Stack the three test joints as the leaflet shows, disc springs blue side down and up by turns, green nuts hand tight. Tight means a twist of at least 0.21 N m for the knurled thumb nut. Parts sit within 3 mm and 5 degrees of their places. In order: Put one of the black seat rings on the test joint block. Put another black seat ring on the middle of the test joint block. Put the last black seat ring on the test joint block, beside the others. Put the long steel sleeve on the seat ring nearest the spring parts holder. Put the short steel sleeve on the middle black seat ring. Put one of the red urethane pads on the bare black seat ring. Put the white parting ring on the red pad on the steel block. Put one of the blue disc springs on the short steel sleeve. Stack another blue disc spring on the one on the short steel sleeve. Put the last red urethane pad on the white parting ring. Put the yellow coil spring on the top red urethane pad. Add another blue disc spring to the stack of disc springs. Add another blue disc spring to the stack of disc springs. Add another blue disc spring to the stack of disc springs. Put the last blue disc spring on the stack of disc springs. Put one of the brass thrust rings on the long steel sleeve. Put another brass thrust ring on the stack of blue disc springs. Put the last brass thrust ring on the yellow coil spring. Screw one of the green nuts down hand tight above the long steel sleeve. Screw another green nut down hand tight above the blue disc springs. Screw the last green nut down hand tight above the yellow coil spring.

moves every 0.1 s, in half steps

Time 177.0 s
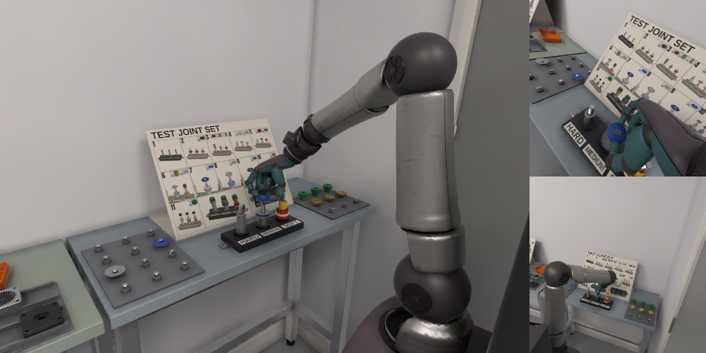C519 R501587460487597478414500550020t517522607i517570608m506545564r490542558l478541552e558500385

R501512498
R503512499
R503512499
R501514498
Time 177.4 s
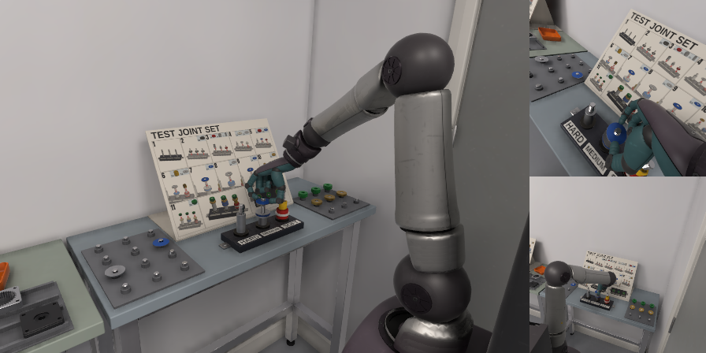C519 R501590460487597478414500550020t517522607i517570608m506545564r490542558l478541552e557501385

R501514498
R501512498
R503512499
R503512499
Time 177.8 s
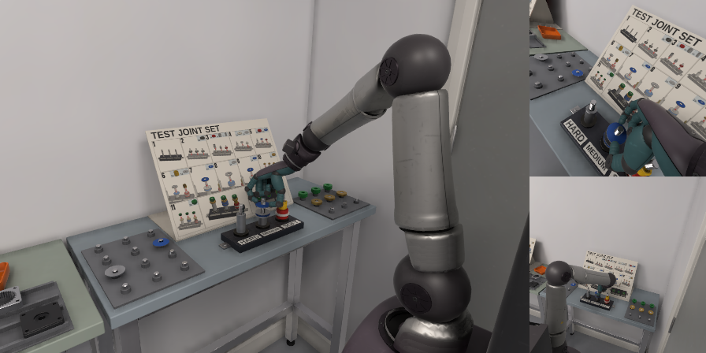C519 R501592460487597478414500550020t517522607i517570608m506545564r490542558l478541552e557501386

R503512499
R500512500
R501514498
R501498498
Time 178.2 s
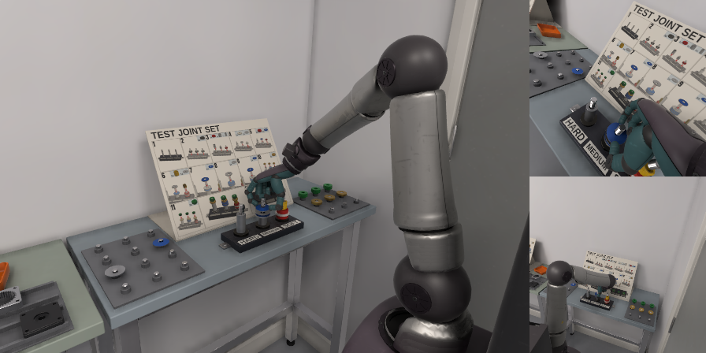C519 R501594460487597478414500550020t516522607i517570608m506545564r490542558l478541552e556501387

R503488499
hold
hold
hold
hold
